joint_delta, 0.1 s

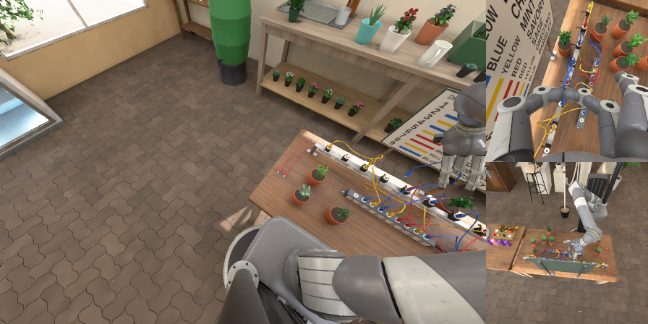R joints 56 49 72 89 132 -101 46, 663 -264 339, 10 -52 -85, -98 -20 0, 0, tips 0 -17 159, 30 94 176, 0 2 159, -30 95 176. Torso joints 746. Base. Head 35 61. Camera -6 194 857, 40 28 -87, 57 -82 0

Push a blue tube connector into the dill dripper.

R533489525532499520464500t500516490i500501500m500478484r500500500 B500500500
